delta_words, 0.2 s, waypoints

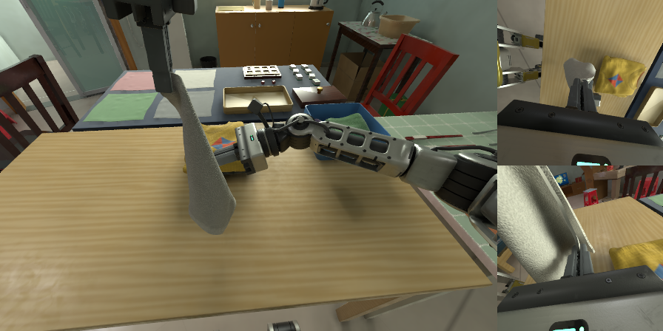R -88 311 319, -95 27 -15, -15 0 99, 3. L -111 109 263, -13 99 -1, -8 0 100, 3. Base. Head -6 46. Camera 1233, 0 72 70, 100 0 0

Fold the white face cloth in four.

R close 3 L right 0 tipaway 0 close 3 B500500500
